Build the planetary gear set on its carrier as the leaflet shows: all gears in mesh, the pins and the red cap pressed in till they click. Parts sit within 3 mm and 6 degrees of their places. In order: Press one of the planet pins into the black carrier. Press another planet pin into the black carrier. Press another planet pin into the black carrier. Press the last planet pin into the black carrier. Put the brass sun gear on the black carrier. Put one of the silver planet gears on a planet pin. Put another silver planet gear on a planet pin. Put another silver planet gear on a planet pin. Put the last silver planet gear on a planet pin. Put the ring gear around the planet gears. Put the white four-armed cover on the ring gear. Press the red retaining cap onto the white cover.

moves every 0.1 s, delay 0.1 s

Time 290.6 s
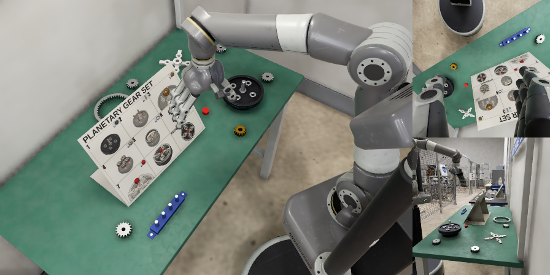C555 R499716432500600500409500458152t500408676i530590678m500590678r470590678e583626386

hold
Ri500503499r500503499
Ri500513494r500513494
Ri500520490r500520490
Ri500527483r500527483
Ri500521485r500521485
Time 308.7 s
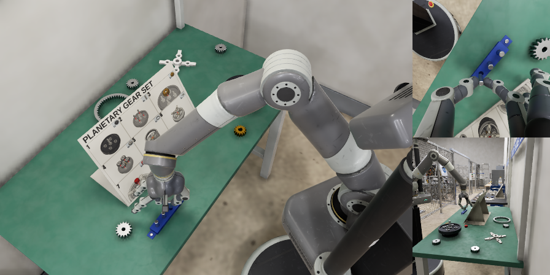C555 R471781389500600500400500498007t500483676i530608670m500514678r470608670e543647391

R526476535500498500500i500495503r500495503
R531483540i500501499r500501499
R532488541500499499500
R532490541500498499500
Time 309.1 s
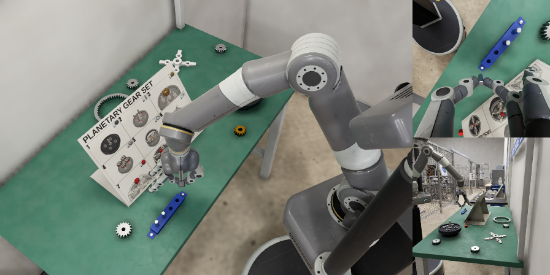C555 R483772404499600500400499496007t500483676i530601675m500514678r470601675e556639394

R532491542500498499500
R532492542500498500500
R532493542500498500500
R532493543500498499500
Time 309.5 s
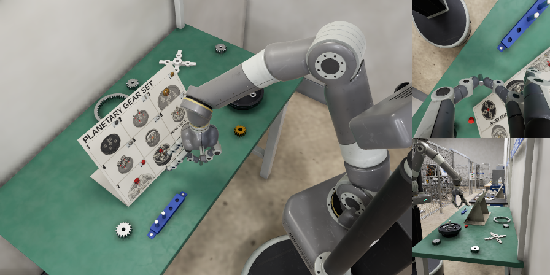C555 R497768423499600500400499493007t500483676i530603673m500514678r470603673e567634398

R531493544
R529493545500499499500
R527494546501498500500
R525494547501498500500
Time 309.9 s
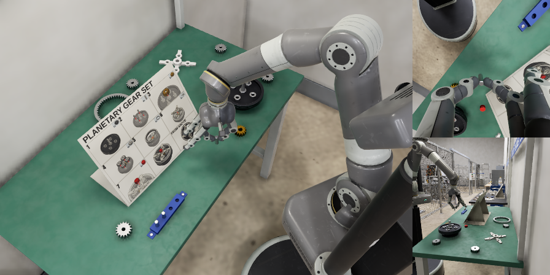C555 R510765442500600500400500490007t500483676i530603673m500514678r470603673e575633402

R522494548500498499500
R520495549500498499500
R517496551
R515497551501499500500
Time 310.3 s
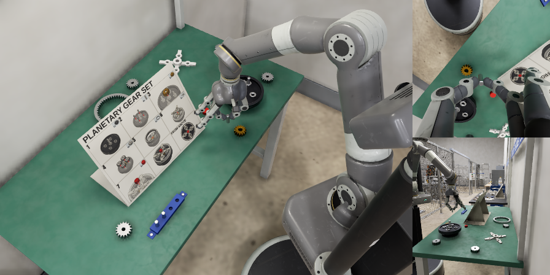C555 R520763464500600500401500487007t500483676i530603673m500514678r470603673e579635409

R511497552501498500500
R508497552500498500500
R505499553500498500500
R504501554501498500500
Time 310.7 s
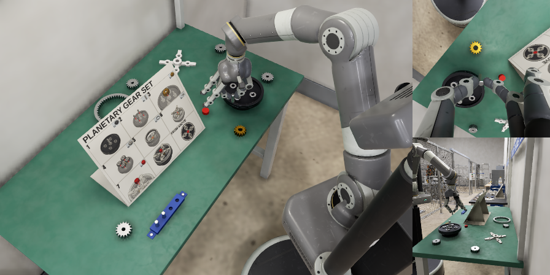C555 R524761487500600499401500484007t500483676i530603673m500514678r470603673e579642420

R503504553
R502508551501499500500
R502516544
R502522535
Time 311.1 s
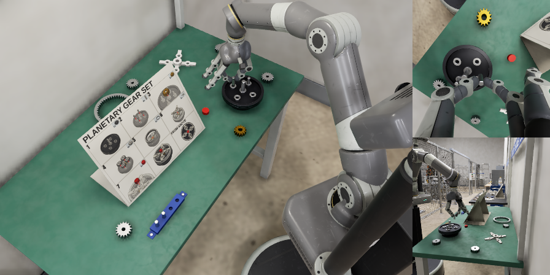C555 R526764510500600499402500482007t500483676i530603673m500514678r470603673e577654434

R501522520
R500518507
R500510500
hold
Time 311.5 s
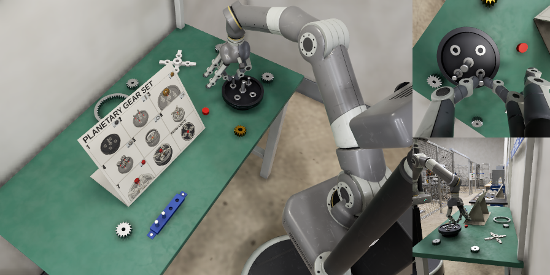C555 R526773517500600499402500482007t500483676i530603673m500514678r470603673e575664442

hold
hold
hold
R500503500
R500506500
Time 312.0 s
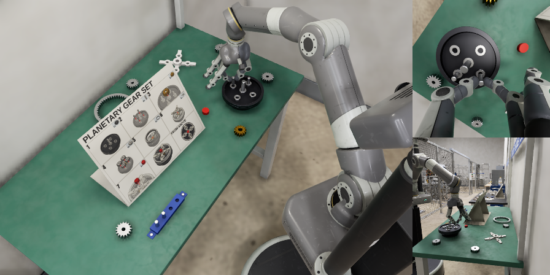C555 R526773517500600500402500482007t500483676i530603673m500514678r470603673e575664441

R500506500
R500504501
R501504500
R502503500
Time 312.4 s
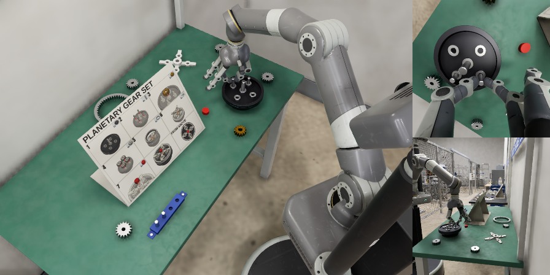C555 R526776518500600500402500482007t500483676i530603673m500514678r470603673e575665442

R501502500
hold
hold
R501501500t500508498i500506496m500487495r500506496
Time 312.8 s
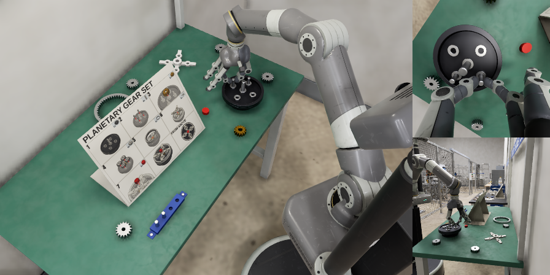C555 R526776518500600500402500482007t500483676i530603673m500514678r470603673e575665442

R502502500t500514495i500508495m500477490r500508495
R501504500t500520491i500507496m500468483r500507496
R501505500i500504497r500504497
R501507500
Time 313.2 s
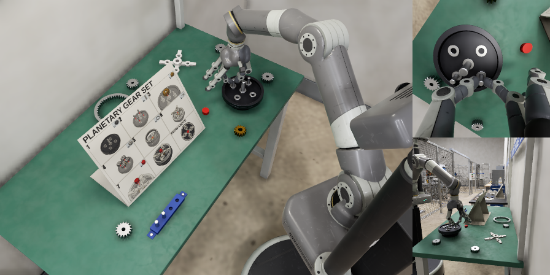C555 R527777518500600500402500482005t500484676i530608670m500513678r470608670e575666442

R501509500i500498501r500498501
R501509500t500519491i500495503r500495503
R501510500
Ri500495503r500495503
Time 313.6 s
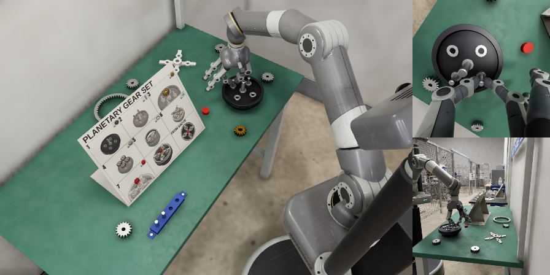C555 R527778518500600501402500482005t500485675i530607671m500513678r470607671e575666443

hold
hold
R500503500500500500500t500514494m500476489
R500500500t500505498i500501500m500491497r500500499
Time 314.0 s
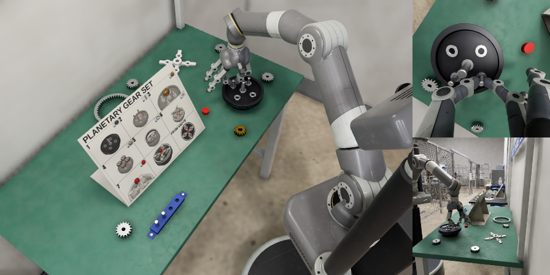C555 R527779518500600501402500482005t500485675i530602673m500513678r470602673e575666443

R500499500t500499500m500501500r500501499
R500498500t500498500m500502500
R500489500t500497500i500501499m500503500r500501500
R500478498t500496500i500499500m500503500
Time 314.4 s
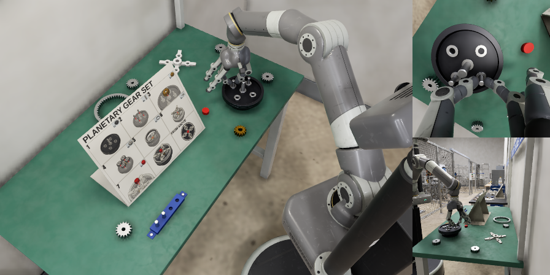C555 R527778518500600500402500482010t500482676i530604673m500516678r470603673e575666443

R500467490t500490500i500509494m500510500r500510494
R501464479t500492500i500512492m500509500r500514491
R501472464t500494500i500520485m500506500r500512491
R501484453499501500500i500514489r500509493
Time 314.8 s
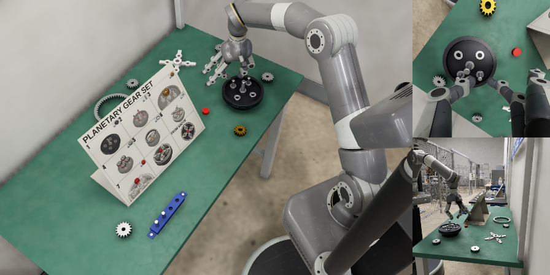C555 R527764511499600501402500482027t500474676i530608670m500524678r470614666e577657437

R499493449i500510492r500509493
R495498448499502499500r500507494
R490501449i500505496
R486501449499501500500i500505496r500503497
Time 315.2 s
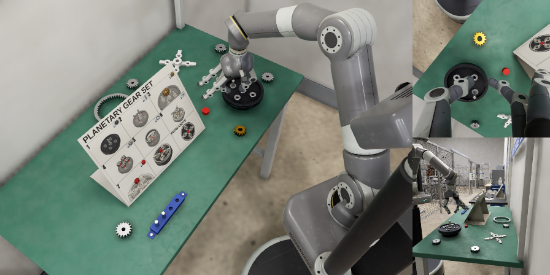C555 R525761489500600501401500485029t500473676i530616665m500525678r470622659e580644423

R483502451499502500500i500505496
R481502452i500505496r500504496
R478503453499502500500i500505496
R476503453i500504496r500504496
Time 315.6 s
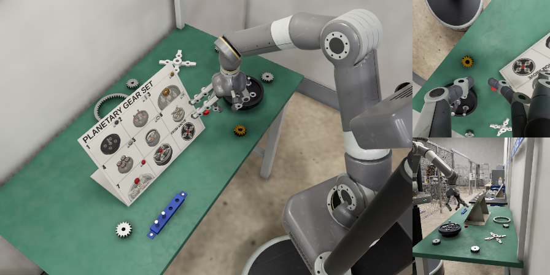C555 R518762467500600501401500487029t500473676i530621661m500525678r470622660e578637413

R475503454500502500500i500503497
R474503455
R474503455499501500500
R473504456499502500500
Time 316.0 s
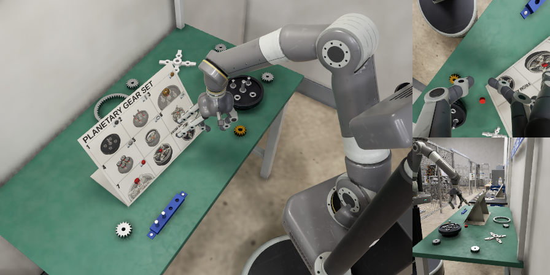C555 R506764447500600501401500490029t500473676i530624657m500525678r470622660e574635405

R473504456
R473504456500501500500
R473504455500502500500
R473504455
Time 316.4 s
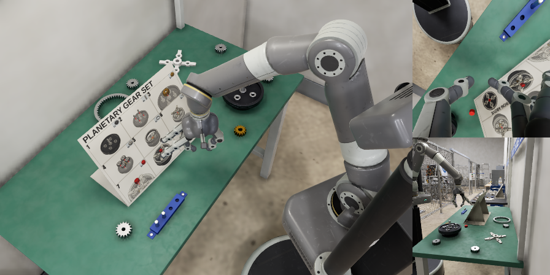C555 R494766427500600501400500492029t500473676i530624657m500525678r470622660e568635400

R473503456499501501500
R473503456500502501500
R474505456500502500500
R473506455
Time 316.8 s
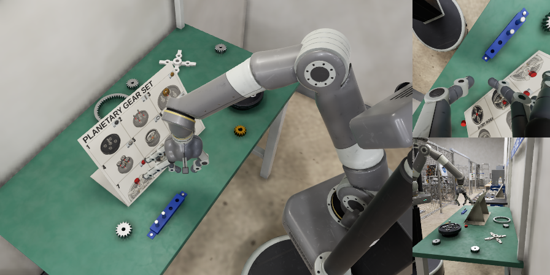C555 R482767407500600501400500495029t500473676i530624657m500525678r470622660e560637395

R473507456499501501500
R474509457500502501500
R477511461
R480513467
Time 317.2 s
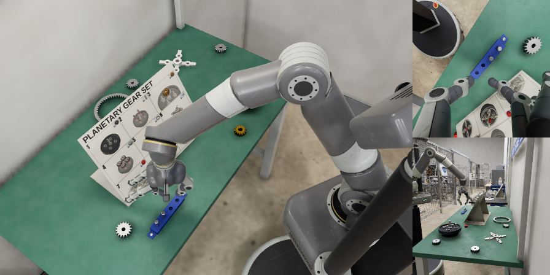C555 R470771388500600501400500498029t500473676i530624657m500525678r470622660e550641390

R487514479
R494514490
R498508497
hold
